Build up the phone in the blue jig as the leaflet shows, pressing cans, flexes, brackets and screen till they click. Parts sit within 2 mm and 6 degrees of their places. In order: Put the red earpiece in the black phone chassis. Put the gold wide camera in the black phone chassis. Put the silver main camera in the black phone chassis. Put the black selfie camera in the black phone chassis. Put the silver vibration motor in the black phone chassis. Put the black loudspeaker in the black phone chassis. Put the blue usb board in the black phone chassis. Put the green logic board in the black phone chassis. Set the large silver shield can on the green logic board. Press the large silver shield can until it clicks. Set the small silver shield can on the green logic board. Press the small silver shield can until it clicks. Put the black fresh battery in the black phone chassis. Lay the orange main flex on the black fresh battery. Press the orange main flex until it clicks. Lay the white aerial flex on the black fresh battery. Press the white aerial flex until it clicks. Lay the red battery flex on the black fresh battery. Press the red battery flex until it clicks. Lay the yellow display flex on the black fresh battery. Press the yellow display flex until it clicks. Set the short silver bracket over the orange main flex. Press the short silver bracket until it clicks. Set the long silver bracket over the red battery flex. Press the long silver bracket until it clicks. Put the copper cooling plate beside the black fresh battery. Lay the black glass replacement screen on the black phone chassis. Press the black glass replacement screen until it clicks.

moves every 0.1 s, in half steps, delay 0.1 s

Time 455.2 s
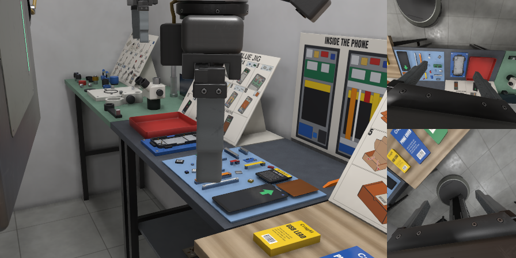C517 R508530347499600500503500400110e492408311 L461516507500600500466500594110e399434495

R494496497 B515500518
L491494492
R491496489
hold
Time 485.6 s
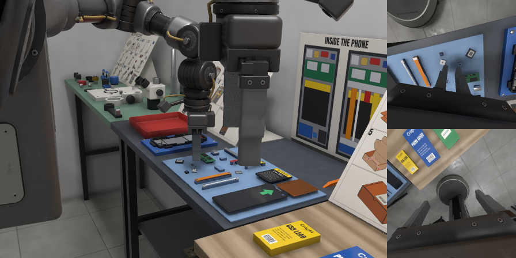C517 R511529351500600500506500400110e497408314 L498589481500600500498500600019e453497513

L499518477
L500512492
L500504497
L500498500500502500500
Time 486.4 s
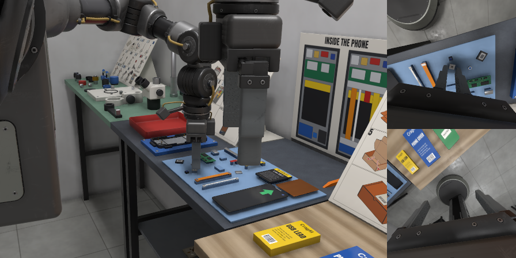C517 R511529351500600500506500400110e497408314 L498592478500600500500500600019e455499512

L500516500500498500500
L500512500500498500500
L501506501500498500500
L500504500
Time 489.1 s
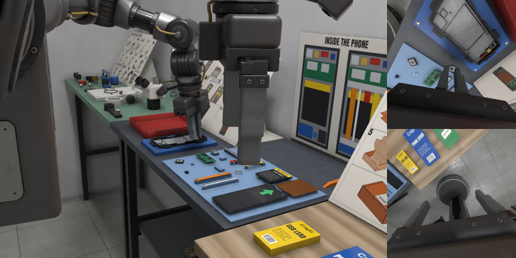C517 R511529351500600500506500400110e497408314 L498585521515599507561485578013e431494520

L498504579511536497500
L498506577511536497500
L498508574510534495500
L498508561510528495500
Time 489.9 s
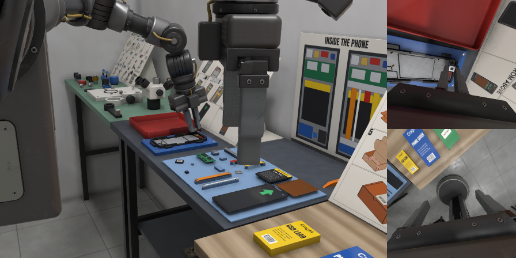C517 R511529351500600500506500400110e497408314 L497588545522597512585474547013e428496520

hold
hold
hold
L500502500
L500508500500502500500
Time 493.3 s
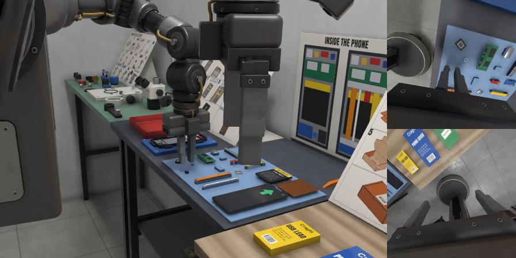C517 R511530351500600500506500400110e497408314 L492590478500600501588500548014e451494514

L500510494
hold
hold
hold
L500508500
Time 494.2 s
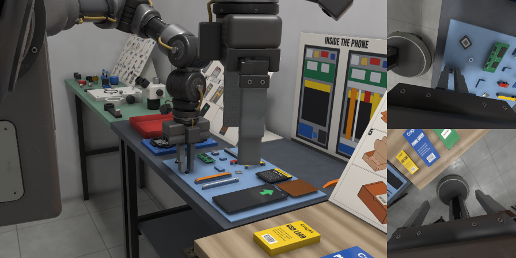C517 R511529351500600500506500400110e497408314 L492594478500600500588500548014e452497513

hold
L500500500500500500495
hold
hold
hold
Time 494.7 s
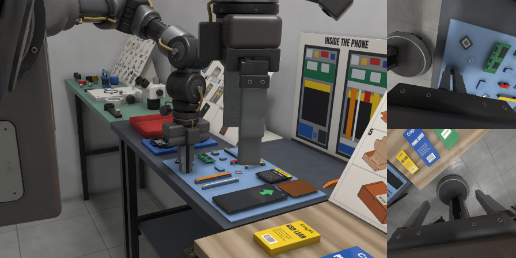C517 R511529351500600500506500400110e497408314 L492595478500600500588500548008e452497513

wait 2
L500488500
L500478503
L504468525501500499500
L508464551503500494500
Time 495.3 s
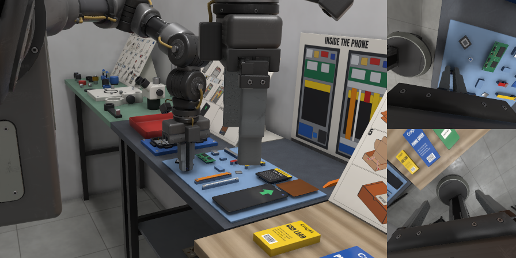C517 R511530351500600500506500400110e497408314 L492592478500600500588500548009e450495514

L515468581504500490500
L517478603505500488500
L519488615508500488500
L519492615509500487500
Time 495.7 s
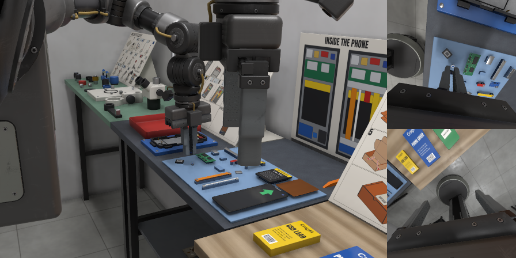C517 R511529351500600500506500400110e497408314 L495586496507600503588493548009e439493518

L521496617508500486500e455498510
L519498615508500486500e466496507
L520502611508500488500e479504505
L519506604508500488500e483506504
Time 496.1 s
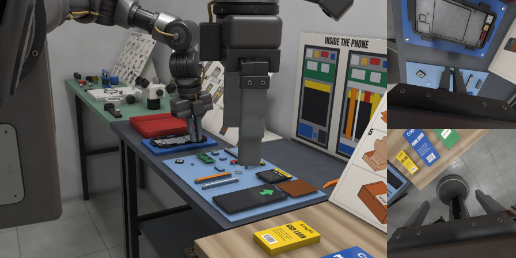C517 R511529351500600500506500400110e497408314 L499585519516598508586482547009e432493519

L515514587507500490500
L513514569505500491500
L507514542
L504514522503500497500
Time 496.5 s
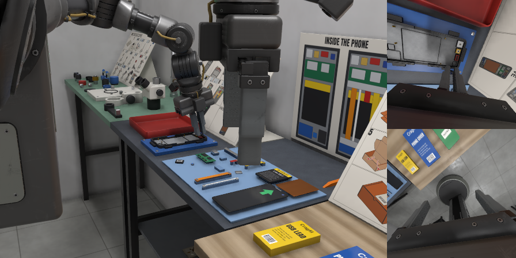C517 R511529351500600500506500400110e496408314 L502588535522597511585476546009e432495520

L502510507
hold
L501500499501500499500
hold
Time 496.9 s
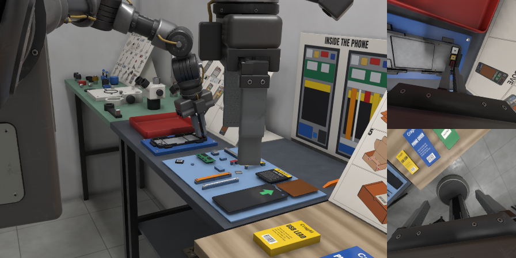C517 R511529351500600500506500400110e496408314 L502590537522597512585475546009e432496520

hold
L500506500
L500512500
L500512500
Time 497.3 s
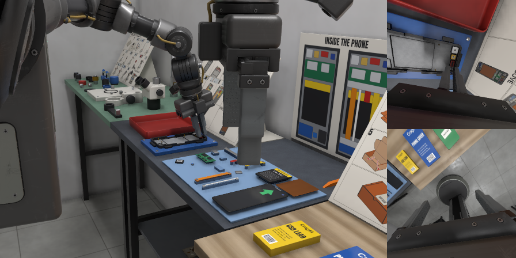C517 R511529351500600500506500400110e497408314 L502590537523597513585474546009e432496520

L499508499
hold
L500500497500500500503
hold
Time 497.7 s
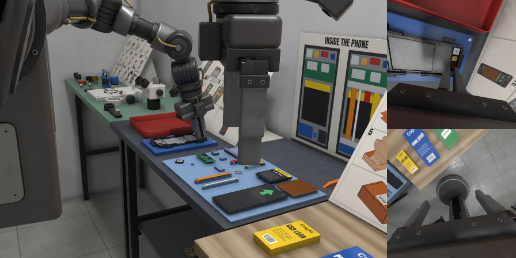C517 R511529351500600500506500400110e496408314 L502592537523597513585474546009e432497520

hold
L500500500
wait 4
L500490497500502500500
L500482494500506503503
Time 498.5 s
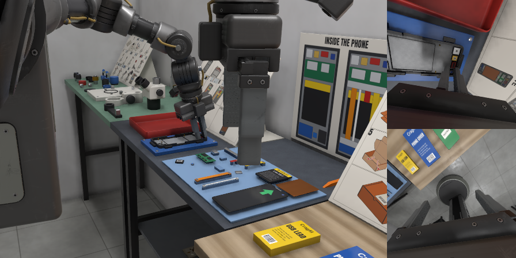C517 R511529351500600500506500400110e496408314 L502592537523597513585474546012e432497520

L498480485502516504500
L497486473505524507500
L496490466505532510500
L497492462505536510500
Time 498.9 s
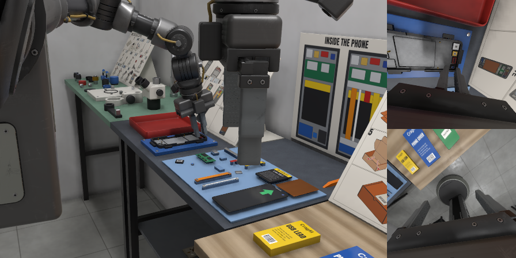C517 R511529351500600500506500400110e497408314 L502588533521597512591476534015e432494520

L497494459503538508500
L495496458503538508500
L494496459503538511500
L495498461503538511500
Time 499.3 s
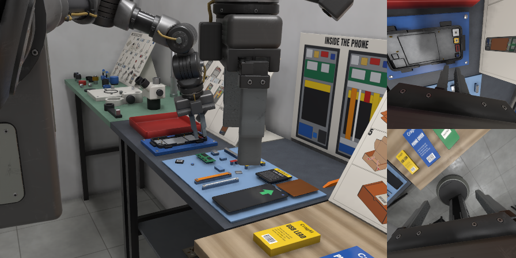C517 R511529351500600500506500400110e497408314 L501587525517598509598482508015e434493519

L497498459502538510500e514486497
L495500461502538507500e518486495
L495498461502538507500e514488497
L494500459500538508500
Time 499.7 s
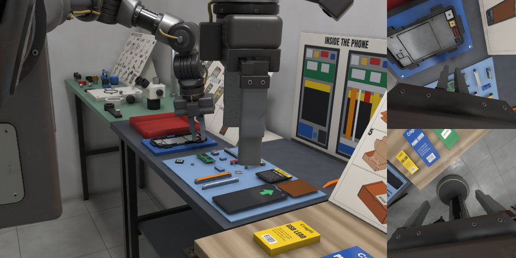C517 R511529351500600500506500400110e497408315 L500587517514599507598488482015e437490518

L495502461500538508500
L497500459500538508500
L497500459500538508500
L495500461500538508500
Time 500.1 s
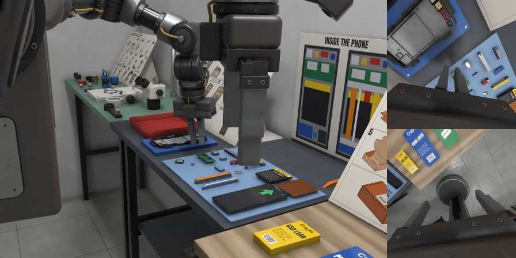C517 R511530351500600500506500400110e497408315 L499587509509599505589494456015e441490517

L495502461500538506500
L497502459499538507500
L495504461499538507500
L495504461499538507500
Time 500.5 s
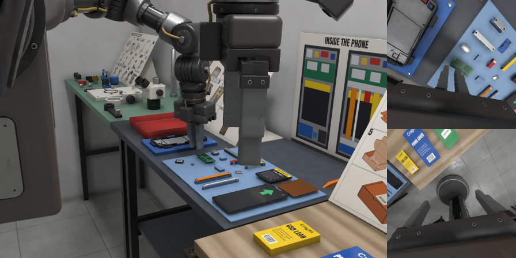C517 R511529351500600500506500400110e497408315 L498588501505600503575498434015e445489516

L494506462497536506500
L496506463497534506500e521494492
L496508469499528504500e522494491
L498508476499522504500
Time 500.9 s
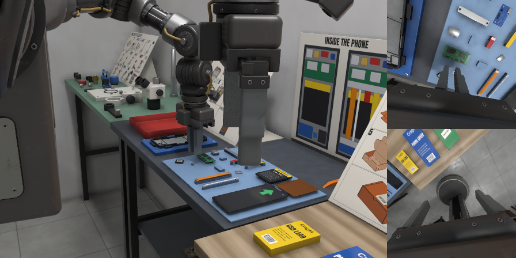C517 R511530351500600500506500400110e497408314 L497589493502600501556500417015e449488514

L498510485499516501500
L500514492499508501500
hold
hold
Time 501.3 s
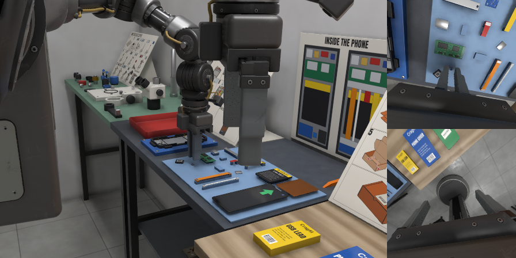C517 R511529351500600500506500400110e497408314 L497591490500600500548500412015e451489514

L500500500500500500500
hold
hold
L500508500
L500516500e497518503
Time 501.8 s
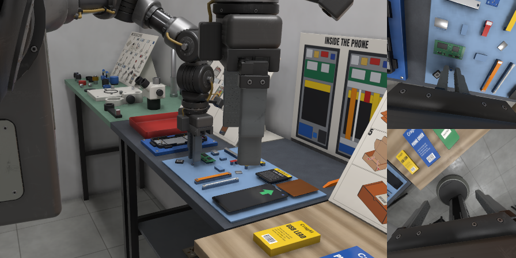C517 R511529351500600500506500400110e497408314 L497592490500600500548500412015e451490514

L500518500e497522503
L500512500e497518503
Re500500500 Le499512501
hold
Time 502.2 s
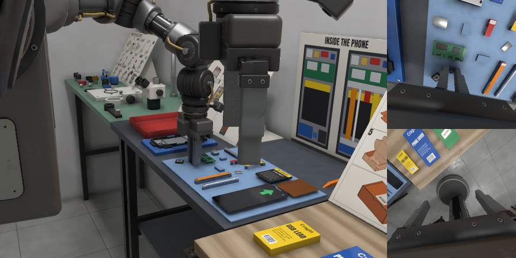C517 R511529351500600500506500400110e497408315 L497595490500600500548500412015e451493514

hold
L500498500
hold
L500502500500500500494
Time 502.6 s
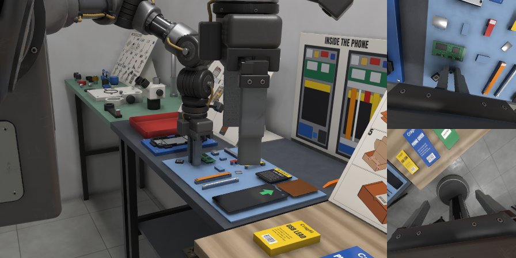C517 R511529351500600500506500400110e497408314 L497595490500600500548500412015e451494514

L500500500
hold
hold
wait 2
L500490500
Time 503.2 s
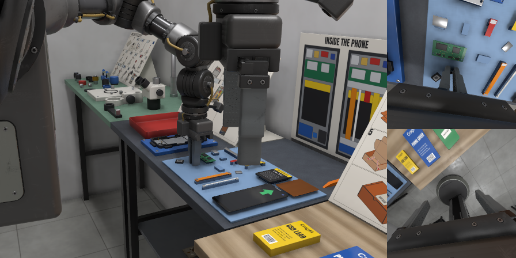C517 R511529351500600500506500400110e497408314 L497595490500600500548500412008e451494514

L499480501
L489468515503500497500
L476464532504500493500
L459468557505500488500
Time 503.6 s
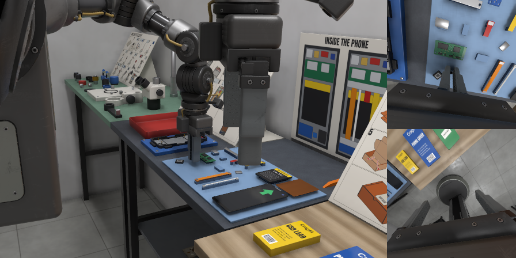C517 R511530351500600500506500400110e497408314 L496590492501600501548500412008e445491516

L442480575507500487500
L436490585509500484500
L436496585509502484500
L438500582509500484500e380514509
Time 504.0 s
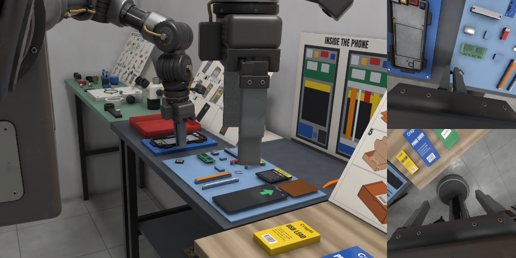C517 R511529351500600500506500400110e497408314 L485586507511599506548500412008e422492521

L445502575508500486500e391512500
L455508561507500487500
L464512548507500490500
L477514531
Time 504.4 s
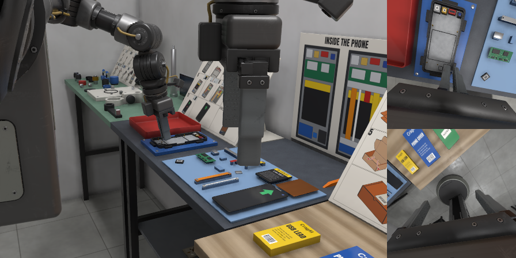C517 R511530351500600500506500400110e497408314 L474587521521597511547500412008e403495521

L489514515503500497500
L499508504
hold
L500500500
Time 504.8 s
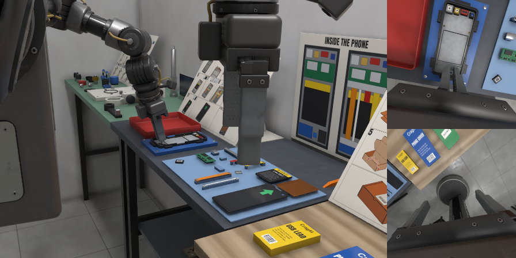C517 R511529351500600500506500400110e497408314 L472590524523597512547500412008e401496520

hold
hold
L501504499
L501508499
L500510500
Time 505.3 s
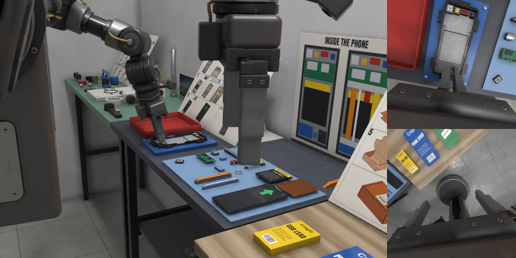C517 R511529351500600500506500400110e497408314 L472590524523597512547500412008e402496520

L500508500
L500506500
L500504500
hold
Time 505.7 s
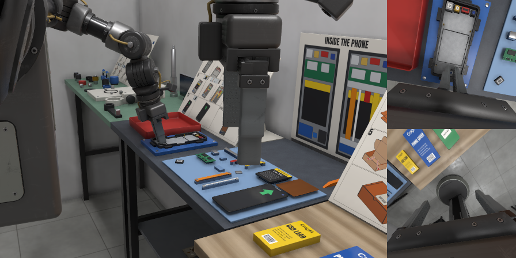C517 R511529351500600500506500400110e497408314 L472592524523597512547500412008e402496520

L500502500500500500504
hold
hold
hold
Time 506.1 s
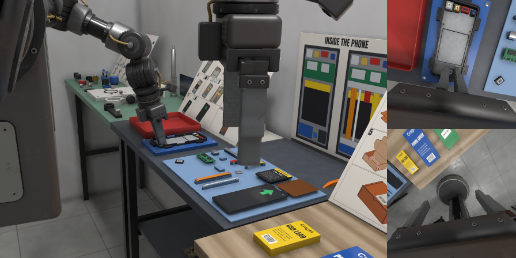C517 R511529351500600500506500400110e497408314 L472592524523597513547500412012e402496521

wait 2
L500492497499498501500
L504482493497494500515
L511480483493484502500
L517486470490474505500
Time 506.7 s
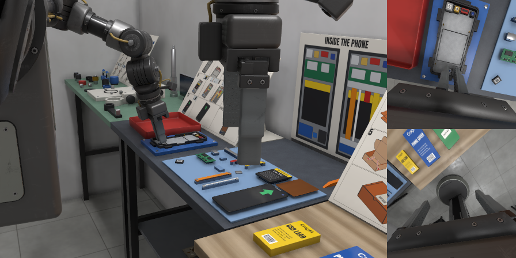C517 R511529351500600500506500400110e497408314 L473590523522597511552498414012e403496521

L521490459489466506500
L522494458489462506500
L524496457489462506500
L522498455489462506500
